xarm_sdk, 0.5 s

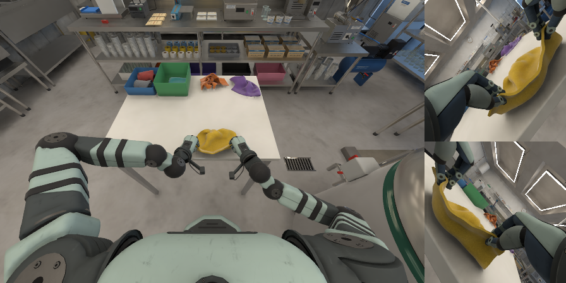R 472 -86 871, 56 21 -80, 76 27 60, 0, tips 11 31 105, 14 43 106, 2 40 106, -10 38 103. L 466 73 868, 41 -10 -91, -89 19 -42, 0, tips 13 -29 106, 22 -41 105, 3 -42 106, -11 -39 103. Base. Head 0 56. Camera 124 0 1412, 56 0 -83, 0 -100 0
right.set_servo_cartesian([471.5, -85.5, 871.2, 143.5, -0.3, 110.0])
right.set_gripper_position(0)
right.move_thumb(11.2, 31.2, 105.5)
right.move_index(14.4, 43.1, 105.5)
right.move_middle(1.7, 39.6, 106.1)
right.move_ring(-10.3, 38.0, 102.5)
left.set_servo_cartesian([465.7, 73.0, 868.5, -155.0, -0.6, -102.3])
left.set_gripper_position(1)
left.move_thumb(12.7, -28.8, 105.9)
left.move_index(21.5, -41.1, 105.3)
left.move_middle(3.2, -41.7, 106.2)
left.move_ring(-11.0, -38.7, 102.6)
base.move(0.0, 0.0, 0.0)
head.move(0.0, 56.0)

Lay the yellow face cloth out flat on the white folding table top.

right.set_servo_cartesian([486.1, -84.6, 879.2, 146.9, -0.8, 111.1])
right.move_thumb(15.0, 52.4, 97.1)
right.move_index(16.7, 29.5, 100.0)
right.move_middle(3.6, 33.4, 102.7)
right.move_ring(-10.3, 38.7, 102.5)
left.set_servo_cartesian([485.1, 81.8, 878.1, -161.2, -0.6, -100.0])
left.move_thumb(14.6, -52.3, 97.0)
left.move_index(15.7, -28.3, 99.9)
left.move_middle(3.9, -34.5, 102.4)
left.move_ring(-11.0, -38.6, 102.5)
base.move(0.3, 0.2, 0.0)
